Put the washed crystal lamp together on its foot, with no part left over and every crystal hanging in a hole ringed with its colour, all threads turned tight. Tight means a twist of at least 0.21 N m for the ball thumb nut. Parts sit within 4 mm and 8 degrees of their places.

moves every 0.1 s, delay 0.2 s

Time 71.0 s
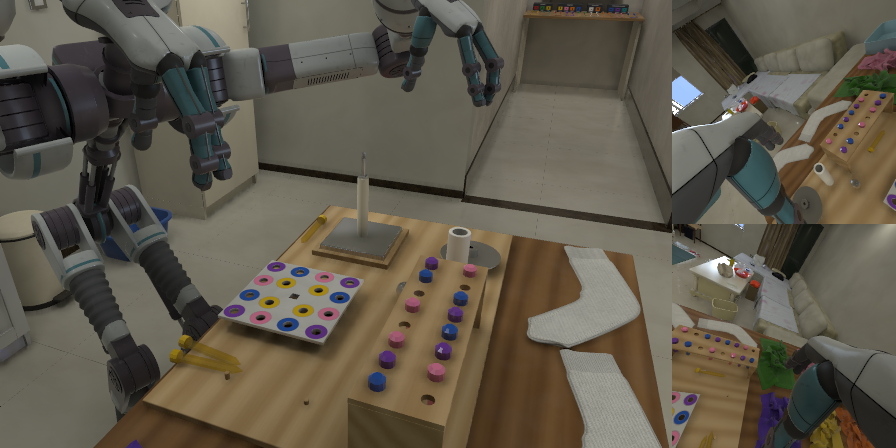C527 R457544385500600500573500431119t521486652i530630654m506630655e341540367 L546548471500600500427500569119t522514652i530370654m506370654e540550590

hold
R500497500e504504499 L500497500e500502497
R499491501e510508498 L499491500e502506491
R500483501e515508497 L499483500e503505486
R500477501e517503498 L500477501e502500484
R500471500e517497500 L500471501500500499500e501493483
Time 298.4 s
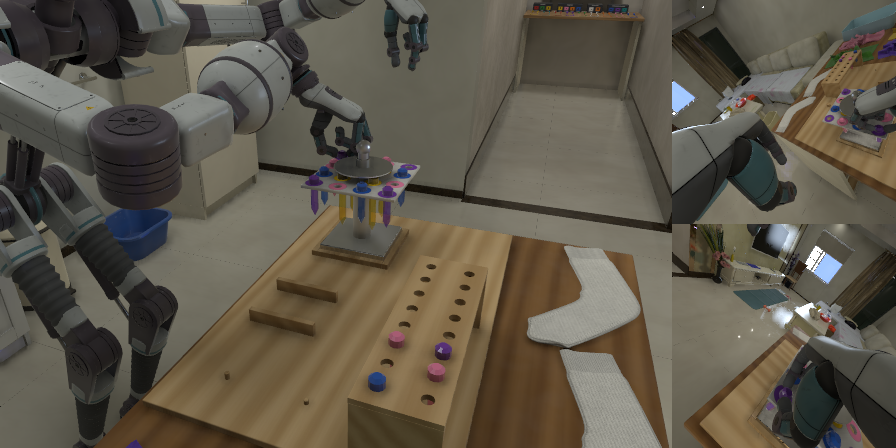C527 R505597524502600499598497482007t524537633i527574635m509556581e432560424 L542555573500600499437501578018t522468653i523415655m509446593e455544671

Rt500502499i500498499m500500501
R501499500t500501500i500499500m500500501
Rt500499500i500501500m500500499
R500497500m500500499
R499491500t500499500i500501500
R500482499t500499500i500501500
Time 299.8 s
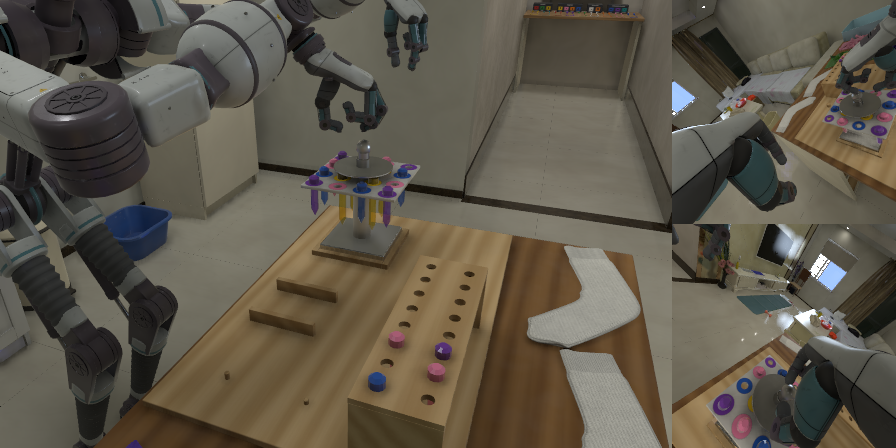C527 R510576497503600499600497491017t524532634i525584635m509554591e422548406 L542555573500600499437501578018t522468653i523415655m509446593e455544671

R513497434501493500500e465502467
R514499433500493500500e467501471
R514502433500493500500e469500474
R514504433500493500500
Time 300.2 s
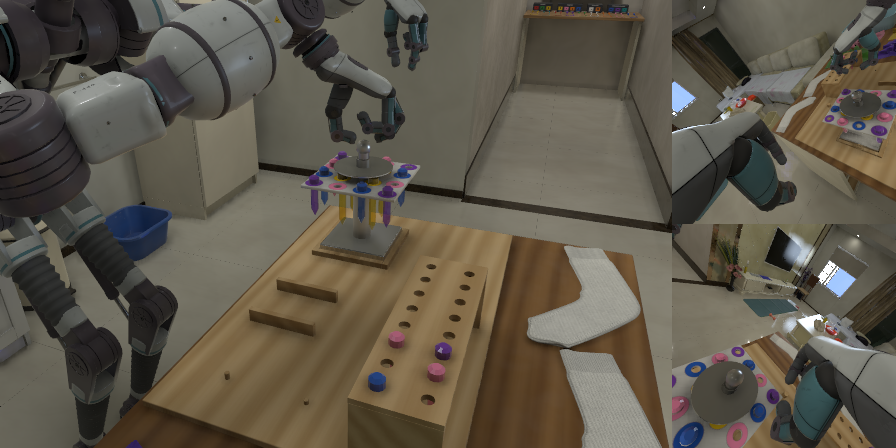C527 R515574471503600499600497502016t524532633i525584635m509554593e408548392 L542555573500600499437501578018t522468653i523415655m509446593e455544671

R514504433500493499500
R513506434500492499500
R513508434500492500500
R513509434500493500500e485502491
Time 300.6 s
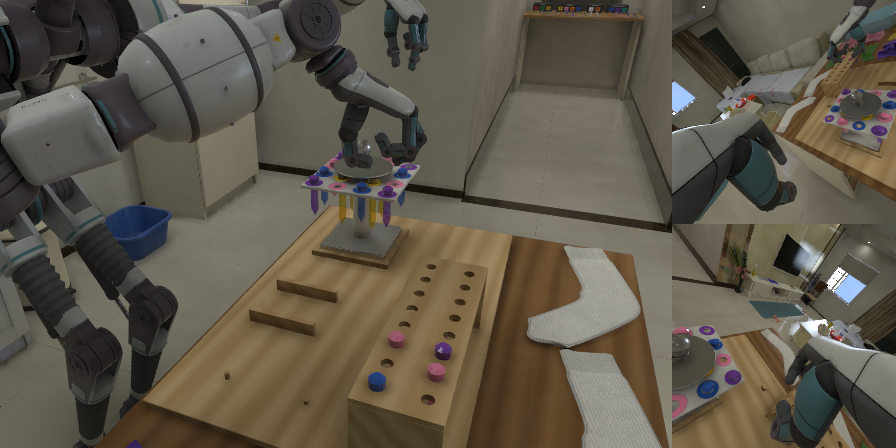C527 R521575444503600500599497512016t524532633i525584635m509554593e397550385 L542555573500600499437501578018t522468653i523415655m509446593e455544671

R513513434500493500500e488502493
R513513435500493499500e493503496
R513516436500493499500e497506499
R513517436500493499500e502505502
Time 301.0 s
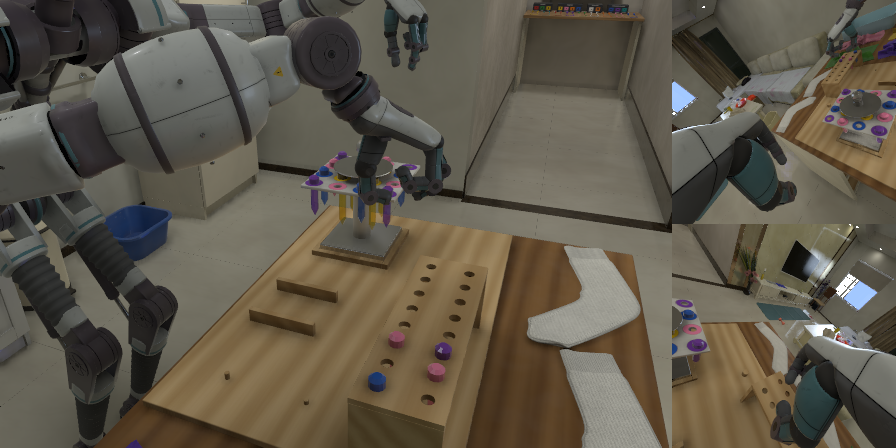C527 R525579421503600500598497521016t524532633i525584635m509554593e393550382 L542555573500600499437501578018t522468653i523415655m509446593e455544671

R513522437499493500500
R513525438499494500500
R512532444499494500500
R510537450499495500500
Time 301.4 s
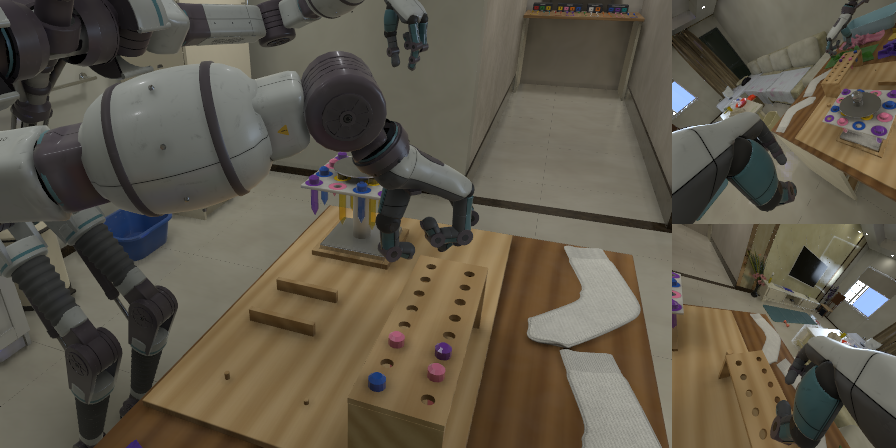C527 R531588392503600501595497532016t524532633i525584635m509554593e395553384 L542555573500600499437501578018t522468653i523415655m509446593e455544671

R507540466499496500500
R503539482499497500500
R501531495
R501521499e499507502
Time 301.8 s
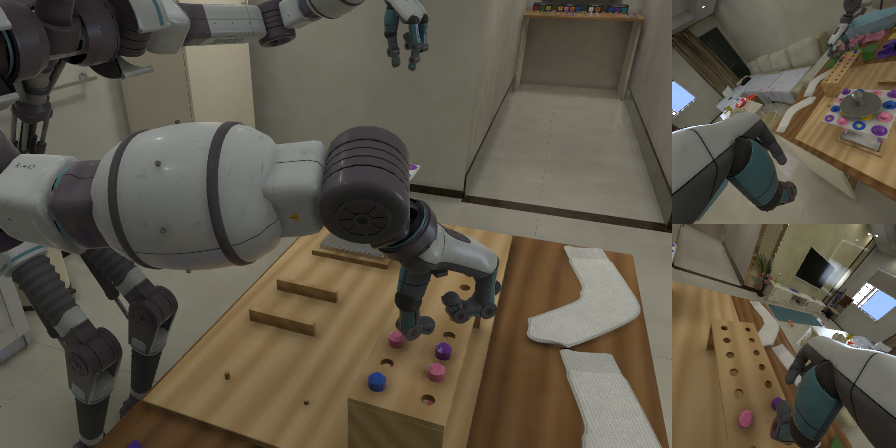C527 R534603377502600502592497538016t524532633i525584635m509554593e401558389 L543555573500600499437501578018t522468653i523415655m509446593e455544671

R500511501
hold
hold
hold
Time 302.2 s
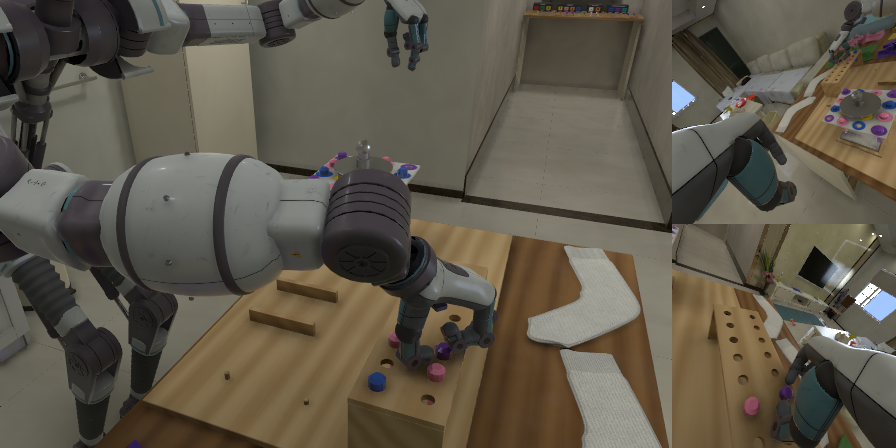C527 R534609377503600501592497538016t524532633i525584635m509554593e401560390 L542555573500600499437501578018t522468653i523415655m509446593e455544671

Rt500501500i500499500
Rt500505500i500496501
hold
Ri501495500
Ri501495500
Rt500501500i501495500
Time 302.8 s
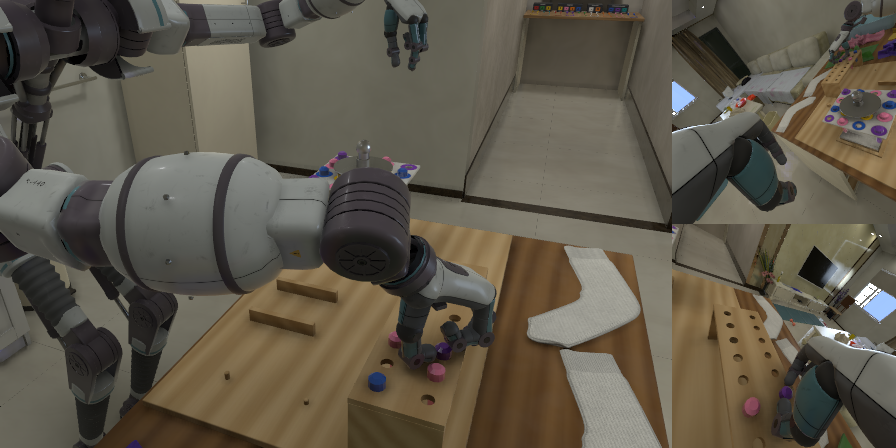C527 R534609377503600501592497538011t524536633i526581636m509554593e401560390 L542555573500600499437501578018t522468653i523415655m509446593e455544671

Rt500501500i500495500
Rt500498500i500499500
Rt500501499i500498499m500500499
Rt501504497i501496497m500499496
R500499500t501506497i501495497
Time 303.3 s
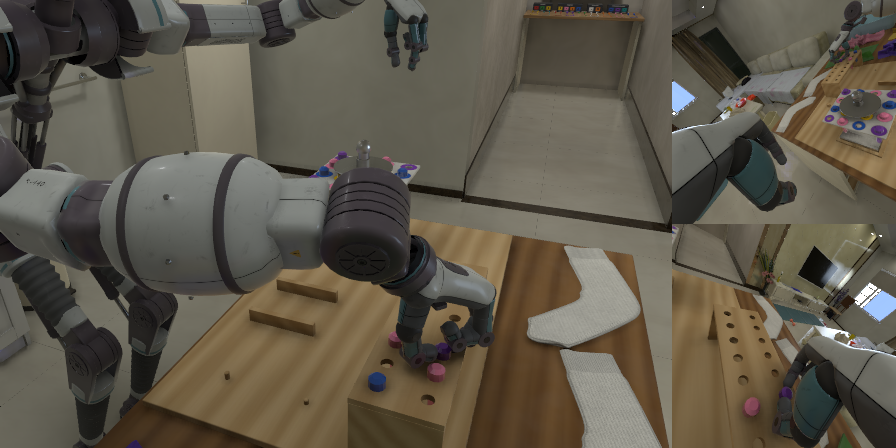C527 R534609377503600501592497538008t524536634i526576636m509554593e401560390 L542555573500600499437501578018t522468653i523415655m509446593e455544671

R500491500m500500496
R501479500t500506498i501494498m500500496
R501462500m500500496
R500451501m500500496
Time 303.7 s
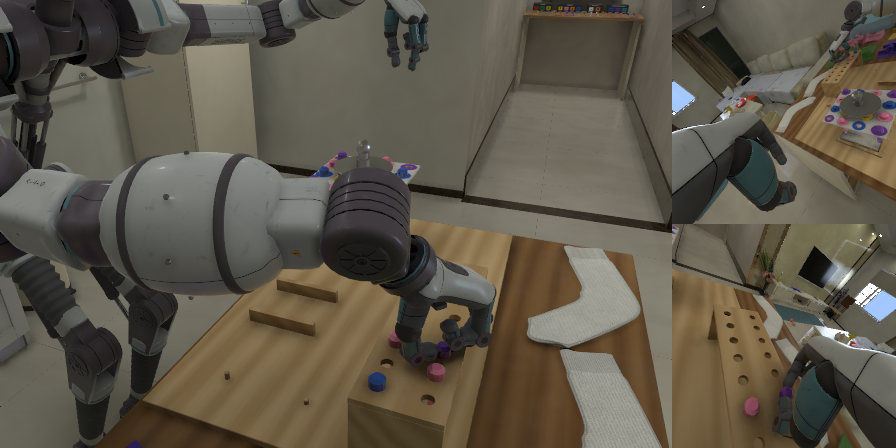C527 R534607377503600501592497538006t524538632i527575634m509554588e401559389 L543555573500600499437501578018t522468653i523415655m509446593e455544671

R500451506500502500500i501494498m500500496e498477494
R500461514500505500500e495482493
R502471533500510500500m500500496e490489491
R502476550500514500500e489493491 L500500500
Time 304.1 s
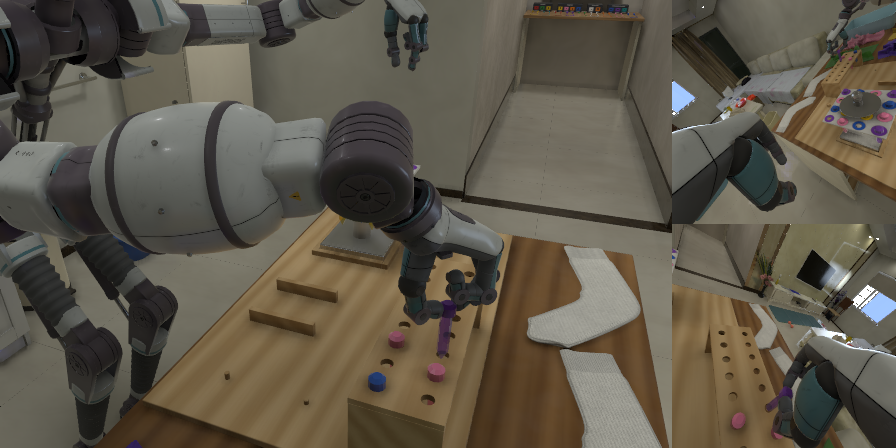C527 R534589379503600501593497537005t524538632i527574635m509554583e401551387 L542555573500600499437501578018t522468653i523415655m509446593e455544671

R502482563500517500500e492496494
R502483566500519499500t501506498m500502498e497493497
R502487568501520500500e506493503
R502489568501520500500e514492508
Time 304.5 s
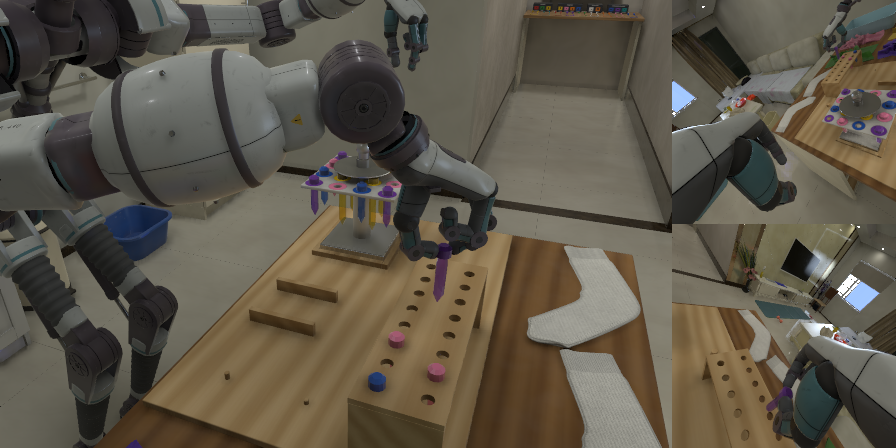C527 R535580398503600500598497517005t524538632i527574635m509554580e398548385 L542555573500600499437501578018t522468653i523415655m509446593e455544671

R503490568501521500500e520492513
R503490568500522500500e526491518
R503491569500523500500e531493524
R503491569500523500500e536491530
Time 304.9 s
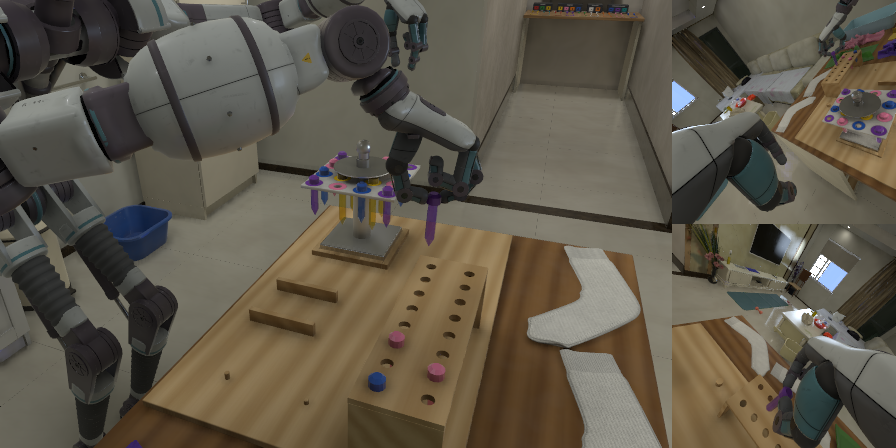C527 R536576425503600499599497488006t524538632i527574635m509556578e405545389 L542555573500600499437501578018t522468653i523415655m509446593e455544671

R502493568500523500500e540491536
R503493568500522500500e542490541
R502495568500522501500e543492547
R503496569500522501500e543491553
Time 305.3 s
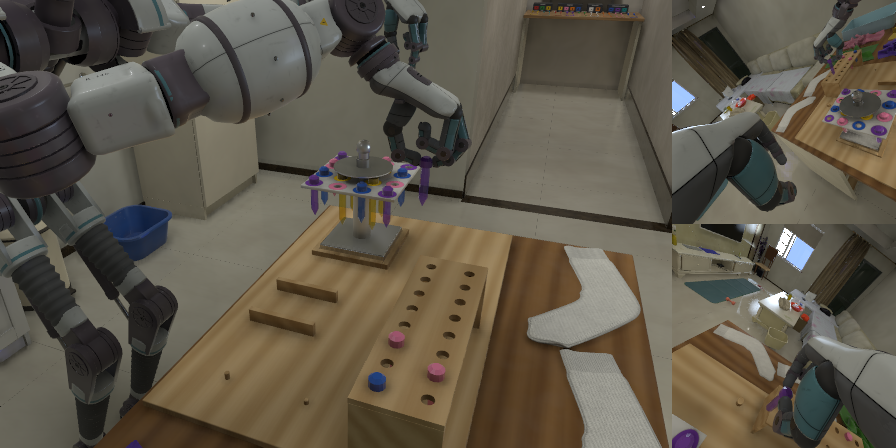C527 R537572453504600498590496458006t524538632i527574635m509556578e419542402 L542555573500600499437501578018t522468653i523415655m509446593e455544671

R503497569500522501500
R502498569499521501500e539484561
R502501569499519501500e535466562
R502502566499518500500e529451561
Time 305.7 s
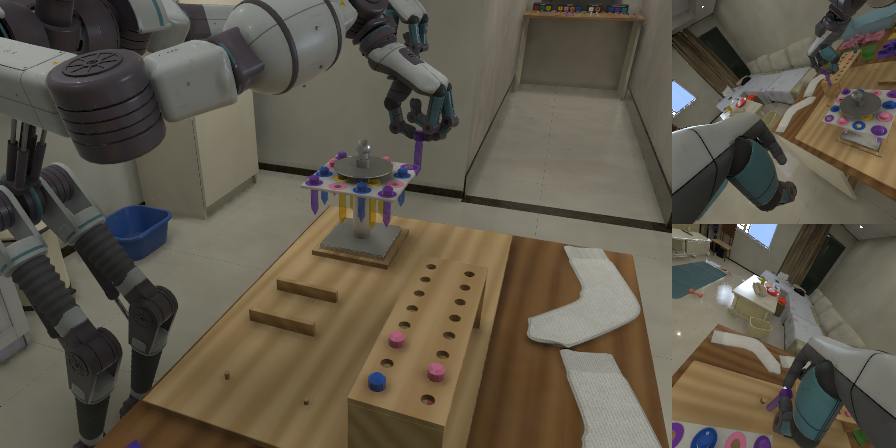C527 R538571480503600498574497432006t524538632i527574635m509556578e436539424 L542555573500600499437501578018t522468653i523415655m509446593e455544671

R502507557500515500500e522456556
R501512544500512500500e516475547
R501515524500507500500
R500516509500503500500
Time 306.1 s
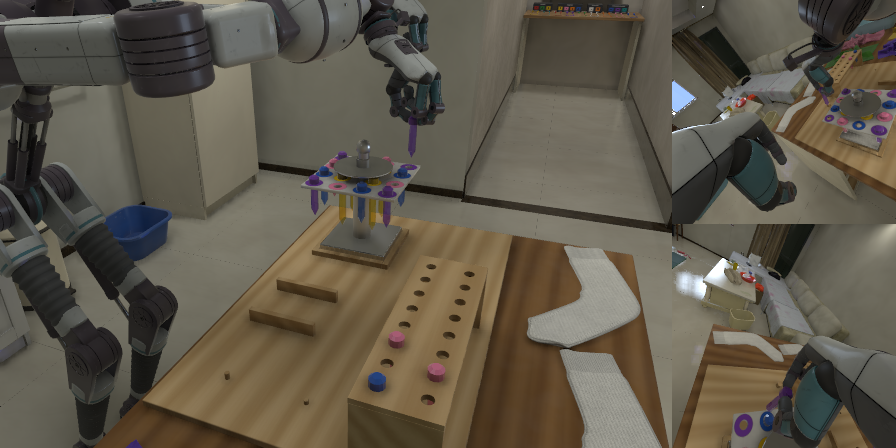C527 R539573505502600497556496417006t524538632i527574635m509556578e445523446 L542555574500600499437501578018t522468653i523415655m509446593e455544671

R500511499
R500504499
hold
hold
